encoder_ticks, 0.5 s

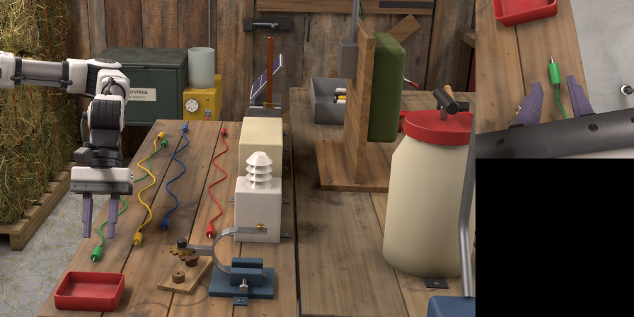R joints -30 81 91 113 -86 -63 9, 644 -315 41, -1 -50 -87, -100 2 0, 34. Torso joints 683. Camera 917 -1412 605, -1 94 -35, 100 2 1
1701,2966,3087,3334,1073,1335,2155,34,683

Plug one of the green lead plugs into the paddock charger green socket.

1704,2957,3098,3330,1088,1340,2163,34,683
